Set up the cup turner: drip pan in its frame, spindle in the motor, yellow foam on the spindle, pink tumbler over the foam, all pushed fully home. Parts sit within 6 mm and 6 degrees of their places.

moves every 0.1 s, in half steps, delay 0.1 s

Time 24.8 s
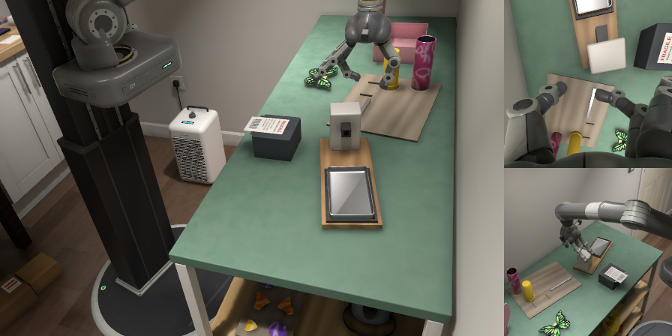C537 R559639523495599486406500535049t500449676i530623659m500521660r470625657e474537559

R518544578509508497500t500487501
R516554574509508497500t500491502i500499500m500492497r500496503
R515562569507508496500t500504501i500496503m500484492r500493506
R511568562507506496500t500514501i500493506m500481490r500493506
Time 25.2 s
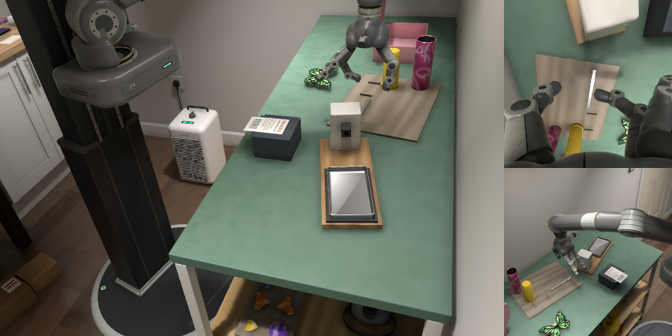C537 R563650540497600492409500541057t500438677i530621661m500518658r470622659e475544563

R509572552509506497500t500514500i500493505m500487493r500492506
R508574543509508497500t500484499i500509492m500514507r500506495
R507572533507508496500t500488498
R504562521507506496500t500491498
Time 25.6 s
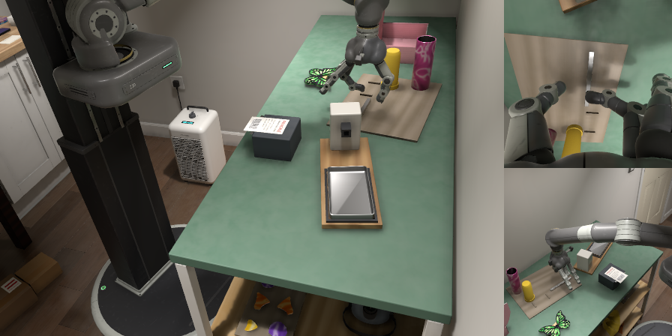C537 R565666551498600497412499547046t500442677i530618663m500511656r470620661e477554566

R501546510504504496500t500497499
R500524503t500497500
R500506503501500499500t500496500
Rt500499500
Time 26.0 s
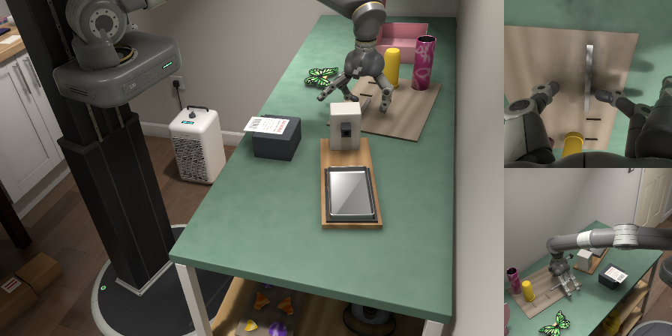C537 R566675553500600499413500549063t500435676i530624657m500522660r470625657e479560566

Rt500503500
Rt500505500
Rt500506500
Rt500506500
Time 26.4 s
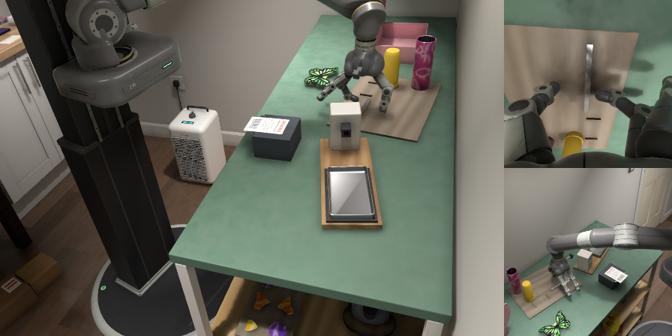C537 R566674554500600500413500549061t500437676i530625657m500522660r470625657e479560566

Rt500505500
Rt500504500
hold
Rt500501500
R499500499t500499500
Rt500498500
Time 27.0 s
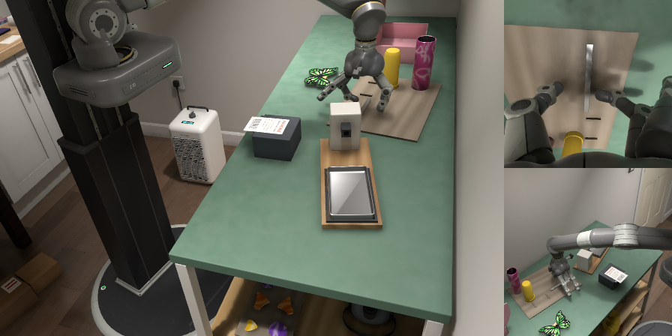C537 R566674553500600500413500549055t500443676i530625657m500522660r470625657e479560566

Rt500493501i500498502m500494497r500499501
Rt500503501i500493506m500486493r500495504
Rt500513500i500493506m500480489r500491507
Ri500492506m500485492r500492506
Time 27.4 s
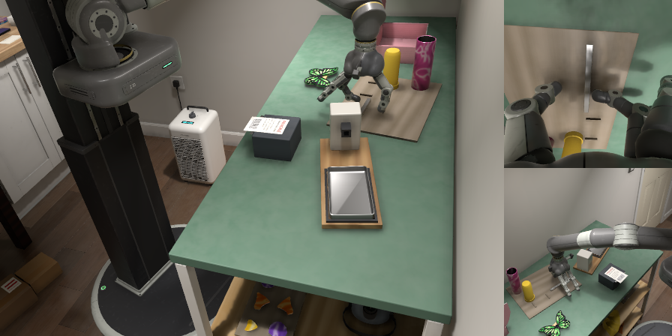C537 R566674553500600500413500549048t500441677i530621660m500513656r470621660e479560566

Rt500485499i500505496m500513506r500505496
Rt500488499i500507494m500518509
hold
Rt500496499r500502498
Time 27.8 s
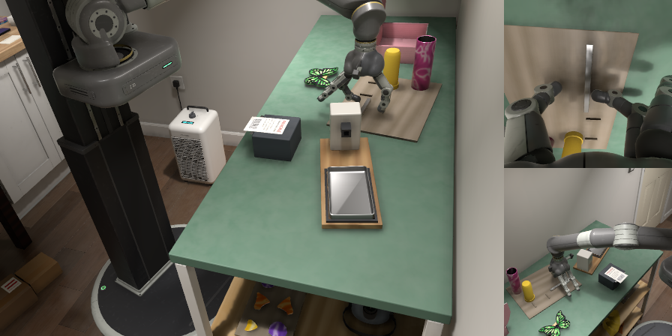C537 R566674553500600500413500549056t500439676i530623658m500518659r470624658e479560566

Rt500495500
Rt500495500
Rt500498500
Rt500502500
Rt500505500
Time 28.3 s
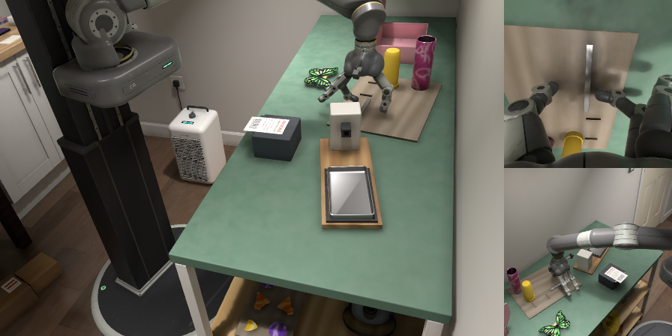C537 R566674553500600500413500549065t500434676i530621661m500522660r470622659e479560566

Rt500506500
Rt500506500
Rt500506500
hold
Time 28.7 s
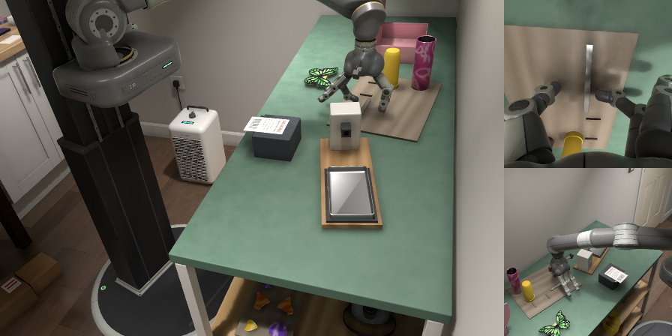C537 R566674553500600500413500549060t500439676i530621661m500522660r470622659e479560566

hold
Rt500501500
Rt500499500
Rt500498500
Rt500490501m500497499r500502498
Rt500500501i500501499m500489495r500499501
Rt500511501i500497503m500482491r500496504
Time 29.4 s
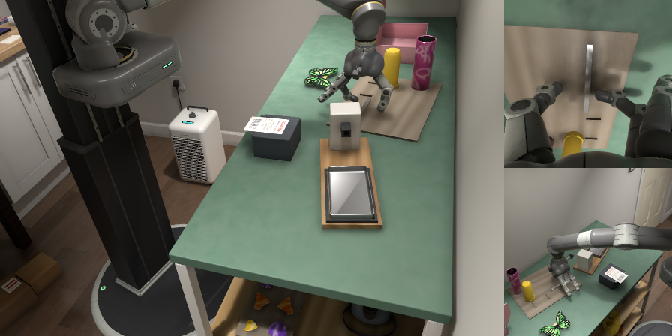C537 R566674553500600500413500549058t500440676i530621661m500521660r470622660e479560566

Rt500516500i500493505m500483491r500492506
Rt500513499i500492506m500490495r500491507
Rt500482499i500506495m500516508r500507494
Rt500487499i500511491r500510491
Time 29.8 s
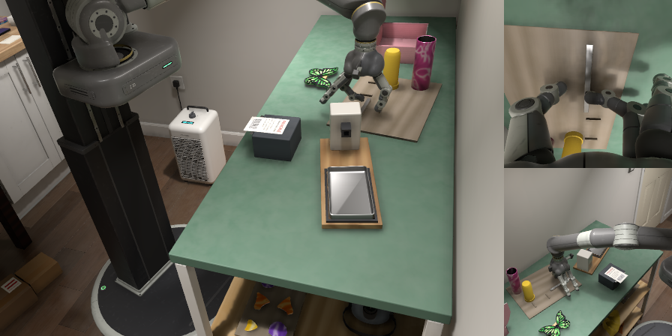C537 R566674553500600500413500549029t500451677i530614666m500503651r470614666e479560566

hold
Rt500495499
Rt500495500
Rt500495500
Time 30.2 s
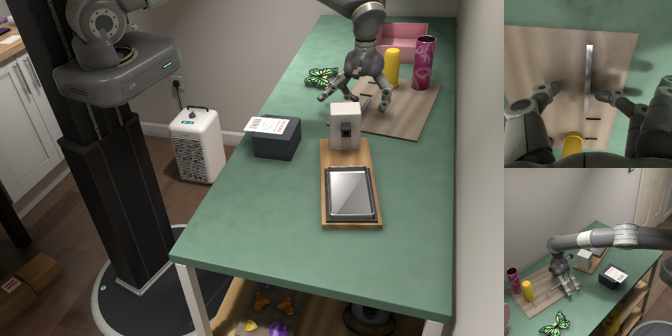C537 R566674553500600500413500549060t500438676i530623658m500521660r470624657e479560566

Rt500498500
Rt500502499
Rt500505499
Rt500506500
Rt500507500
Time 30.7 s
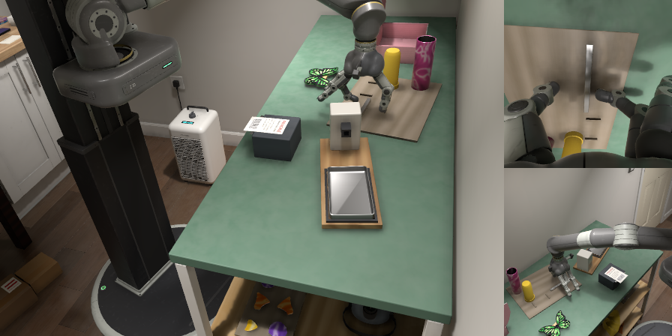C537 R566674553500600500413500549062t500437676i530623658m500522660r470624657e479560566

Rt500506500
Rt500505500
Rt500502500
hold
Rt500499500
Rt500498500
Rt500489501i500501499m500497499r500500501
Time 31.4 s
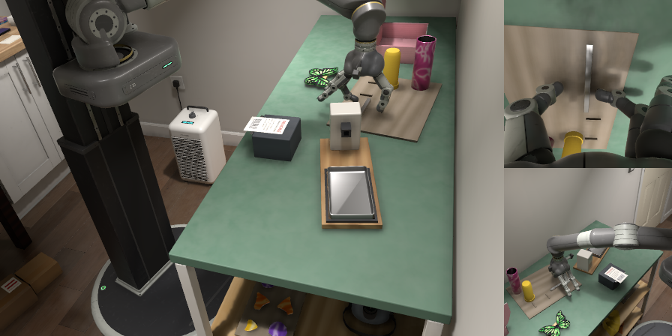C537 R566674553500600500413500549056t500443676i530623658m500522660r470624657e479560566

Rt500498501i500498501m500489495r500498503
Rt500509501i500494505m500482491r500493506
Rt500516500i500492507m500483490r500493506
Rt500514500i500493505m500490495r500489508
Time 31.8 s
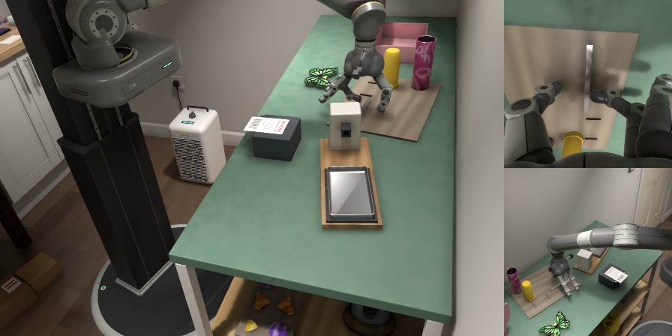C537 R566674553500600500413500549043t500443677i530617664m500509654r470619662e479560566

Rt500510499i500495504m500497499r500493505
Rt500484499i500511490m500518510r500511491
Rt500483500r500516487
Rt500479500m500516507
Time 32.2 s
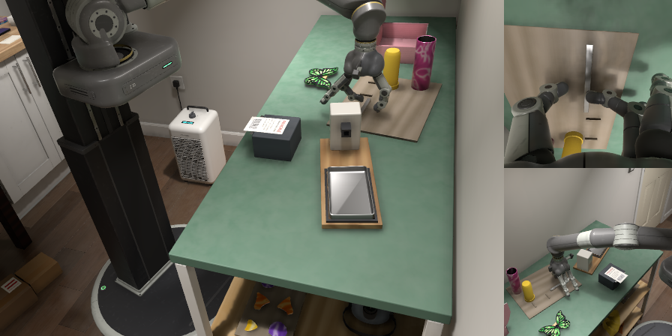C537 R566674553500600500413500549041t500447676i530617664m500511656r470614666e479560566

Rt500486500i500505496
Rt500489500
hold
Rt500494501i500497503m500493497r500503497
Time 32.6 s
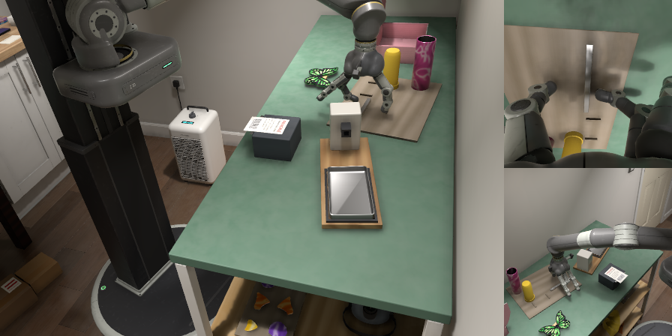C537 R566674553500600500413500549070t500429677i530625657m500522660r470620661e479560566

Rt500508502i500493506m500485493r500499501
Rt500520502i500493506m500480489r500495504
Rt500522501i500492506m500486493r500493505
Rt500518499i500492506m500494497r500492506
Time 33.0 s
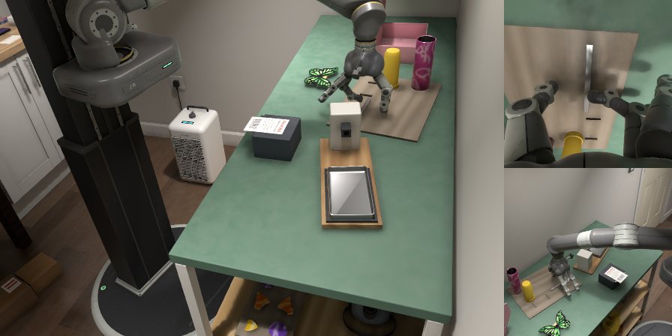C537 R566674553500600500413500549046t500437679i530619662m500506652r470617664e479560566

Rt500493497i500507494m500518509r500507494
Rt500496498r500512490
Rt500491498r500511491
Rt500488499
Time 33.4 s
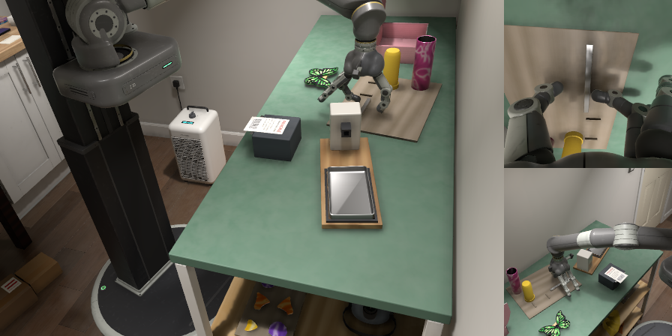C537 R566674553500600500413500549053t500442676i530623659m500518659r470622660e479560566

Rt500488500
Rt500490500
Rt500497499
Rt500503499
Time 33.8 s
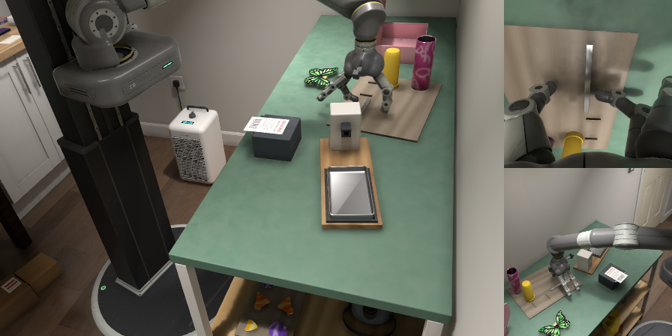C537 R566674553500600500413500549069t500429676i530624657m500522660r470625657e479560566

Rt500507500
Rt500510500
Rt500511500
Rt500510500
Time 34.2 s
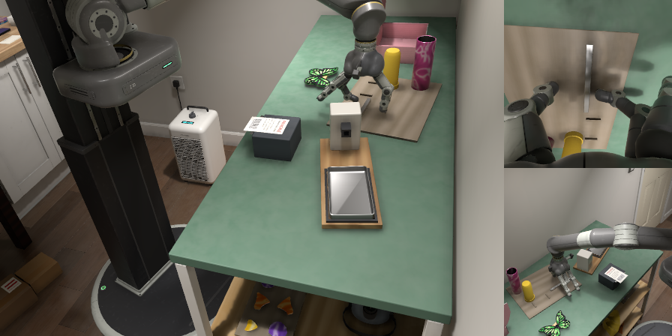C537 R566674553500600500413500549062t500436676i530624657m500522660r470625657e479560566

hold
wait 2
Rt500499500
Rt500497500
Rt500489501m500499500
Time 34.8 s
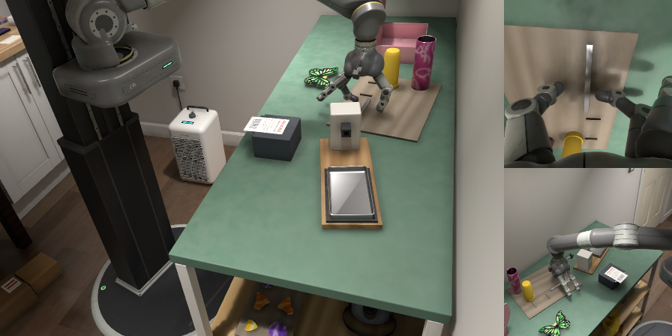C537 R566674553500600500413500549054t500444676i530624657m500522660r470625657e479560566

Rt500495501i500496503m500491496r500497502
Rt500506501i500493506m500484492r500494505
Rt500515500i500493506m500482490r500492506
Rt500514500i500492506m500488494r500492506
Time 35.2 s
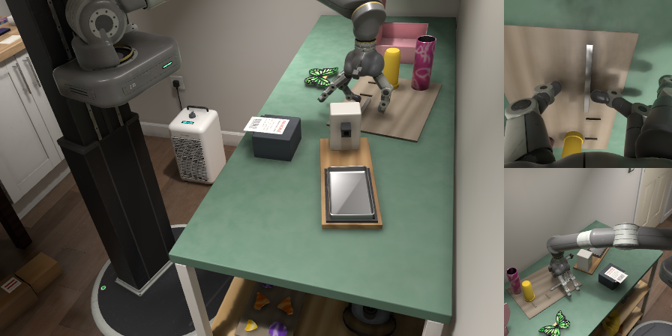C537 R566674553500600500413500549046t500442677i530620661m500511654r470621660e479560566

Rt500511499i500492506m500495498r500492506
Rt500507499i500492506m500500501r500492505
Ri500492505m500501502r500492505
Ri500492505r500492505
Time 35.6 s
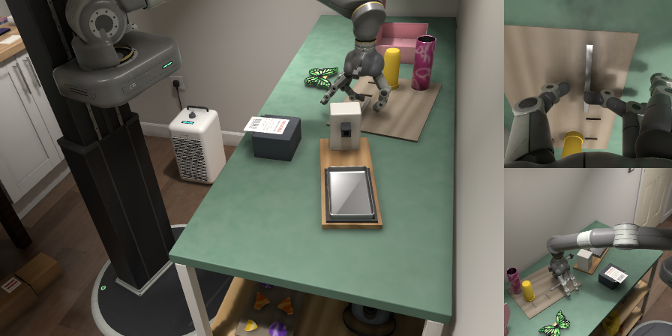C537 R566674553500600500413500549025t500455676i530611668m500503651r470610668e479560566

Ri500493504r500492505
Ri500492504m500499500r500492505
Rr500491504
Ri500494503r500493503
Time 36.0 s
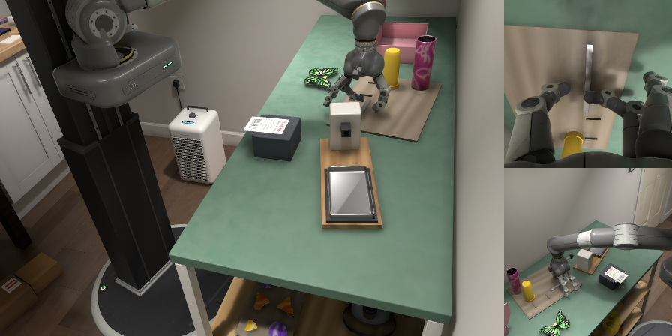C537 R566674553500600500413500549024t500456676i530601673m500504652r470601673e479560566

Ri500495502r500495502
hold
Ri500497501
hold
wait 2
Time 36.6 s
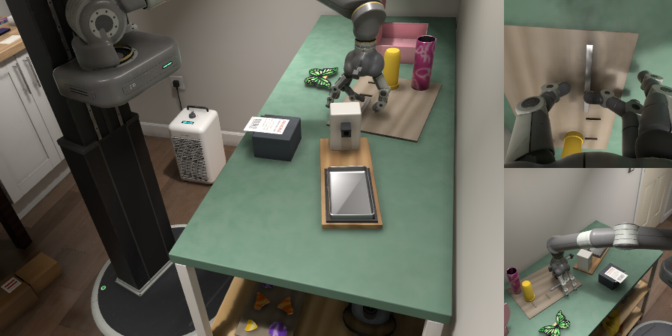C537 R566674553500600500413500549024t500456676i530595676m500503652r470595676e479560566

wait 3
Rt500467500i500530481m500525508r500530481
Rt500472500
hold
Rt500491498m500508502
Rt500495499
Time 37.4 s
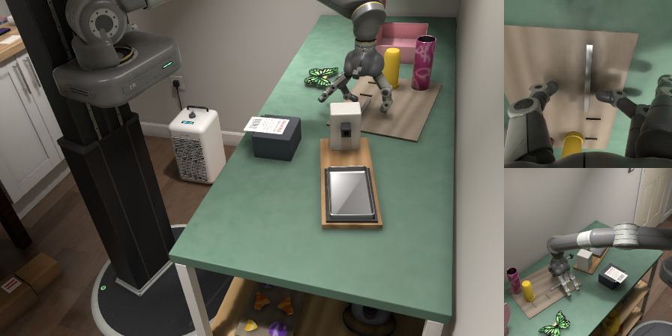C537 R566674553500600500413500549071t500431677i530622659m500525659r470623659e479560566

Rt500499499
Rt500509499
Rt500515499
Rt500517500
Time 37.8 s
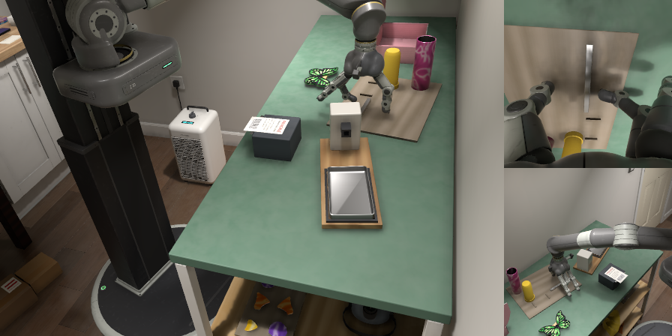C537 R566674553500600500413500549076t500428676i530624657m500527660r470625657e479560566

Rt500516500
Rt500513500
hold
Rt500503500
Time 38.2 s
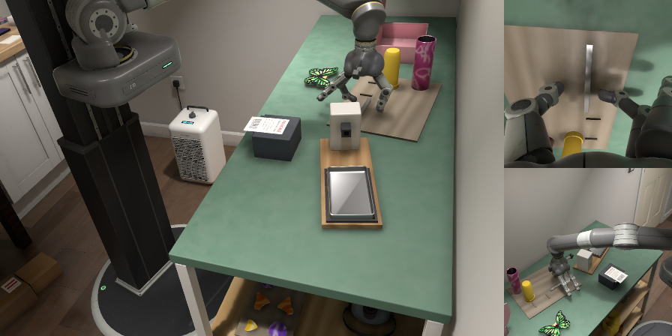C537 R566674553500600500413500549057t500446676i530624657m500527660r470625657e479560566

Rt500498500
Rt500495500
Rt500493500
Rt500487501
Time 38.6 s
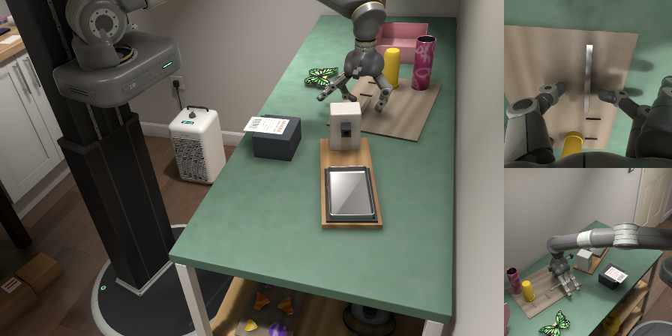C537 R566674553500600500413500549056t500448676i530624657m500527660r470625657e479560566

Ri500498502m500493497r500498501
Rt500501501i500494505m500486494r500495504
Rt500514500i500493506m500480490r500493506
Rt500516500i500492506m500485493r500492506
